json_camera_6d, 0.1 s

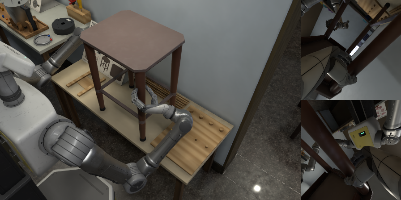R -46 -43 1154, -47 -86 19, -85 39 -35, 39, tips 13 19 134, 25 74 135, 6 76 135, -11 74 131. L -130 -358 1429, 89 -46 4, -38 -69 62, 39, tips 14 -23 134, 25 -78 136, 7 -79 136, -12 -78 131. Base. Camera 1218, 0 -67 -74
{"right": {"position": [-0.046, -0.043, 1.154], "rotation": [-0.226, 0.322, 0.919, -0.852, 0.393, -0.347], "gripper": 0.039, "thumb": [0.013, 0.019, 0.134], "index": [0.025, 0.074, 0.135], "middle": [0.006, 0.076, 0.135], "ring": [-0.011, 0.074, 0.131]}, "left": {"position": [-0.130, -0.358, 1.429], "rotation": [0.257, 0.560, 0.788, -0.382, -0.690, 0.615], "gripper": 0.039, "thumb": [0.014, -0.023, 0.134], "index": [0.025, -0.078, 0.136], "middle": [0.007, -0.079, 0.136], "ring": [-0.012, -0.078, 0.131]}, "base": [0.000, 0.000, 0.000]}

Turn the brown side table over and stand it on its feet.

{"right": {"position": [-0.043, -0.037, 1.155], "rotation": [-0.227, 0.329, 0.916, -0.851, 0.390, -0.351], "gripper": 0.039, "thumb": [0.014, 0.021, 0.134], "index": [0.025, 0.075, 0.135], "middle": [0.006, 0.076, 0.135], "ring": [-0.011, 0.075, 0.131]}, "left": {"position": [-0.134, -0.355, 1.431], "rotation": [0.252, 0.564, 0.787, -0.383, -0.689, 0.616], "gripper": 0.038, "thumb": [0.014, -0.024, 0.134], "index": [0.025, -0.078, 0.136], "middle": [0.007, -0.079, 0.136], "ring": [-0.012, -0.078, 0.131]}, "base": [0.000, 0.000, 0.000]}
